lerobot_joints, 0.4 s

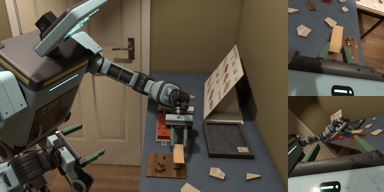R joints 43 49 3 119 -58 61 -25, 455 -222 1088, 27 96 -7, 90 -28 -34, 110. L joints 81 31 -47 83 -93 58 -37, 643 92 923, 32 -76 -56, -92 -39 0, 39. Torso joints 404. Base. Camera 965 -818 1662, -41 78 -48, 88 47 0
{"right_j1.pos": 43.0, "right_j2.pos": 49.2, "right_j3.pos": 3.0, "right_j4.pos": 119.1, "right_j5.pos": -58.5, "right_j6.pos": 61.2, "right_j7.pos": -25.4, "right_grip.pos": 100, "left_j1.pos": 80.8, "left_j2.pos": 31.0, "left_j3.pos": -47.4, "left_j4.pos": 82.6, "left_j5.pos": -93.4, "left_j6.pos": 57.5, "left_j7.pos": -36.6, "left_grip.pos": 36, "t1.pos": 404.2, "forward.pos": 0.0, "left.pos": 0.0, "turn_left.pos": 0.0}

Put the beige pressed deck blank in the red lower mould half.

{"right_j1.pos": 43.0, "right_j2.pos": 49.2, "right_j3.pos": 3.0, "right_j4.pos": 119.1, "right_j5.pos": -58.5, "right_j6.pos": 61.2, "right_j7.pos": -25.3, "right_grip.pos": 100, "left_j1.pos": 83.2, "left_j2.pos": 31.4, "left_j3.pos": -47.1, "left_j4.pos": 84.0, "left_j5.pos": -93.2, "left_j6.pos": 59.5, "left_j7.pos": -33.9, "left_grip.pos": 33, "t1.pos": 404.2, "forward.pos": 0.0, "left.pos": 0.0, "turn_left.pos": 0.0}
